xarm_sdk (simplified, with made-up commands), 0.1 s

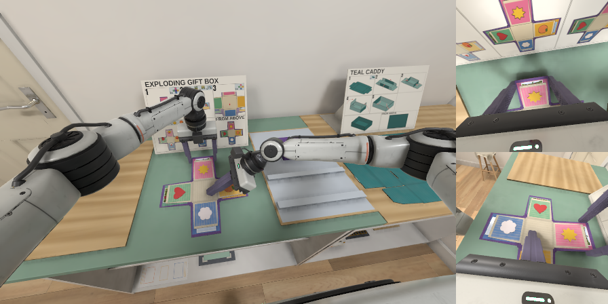R 448 -8 19, 4 71 -70, 100 -4 1, 0. L 601 11 29, 2 -1 -100, -4 -100 1, 89. Base. Head -10 45. Camera 149 -14 505, 70 -12 -71, -17 -98 0
right.set_servo_cartesian([447.5, -7.5, 19.5, 179.1, -45.3, 88.3])
right.set_gripper_position(0)
left.set_servo_cartesian([601.2, 11.3, 28.6, 179.6, -1.1, -2.5])
left.set_gripper_position(594)
base.move(0.0, 0.0, 0.0)
head.move(-10.0, 45.0)

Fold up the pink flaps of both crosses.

right.set_servo_cartesian([447.2, -7.7, 14.3, 179.3, -44.8, 88.2])
left.set_servo_cartesian([601.4, 11.2, 28.1, 179.6, -1.0, -2.5])
left.set_gripper_position(527)
base.move(-0.1, 0.0, 0.0)
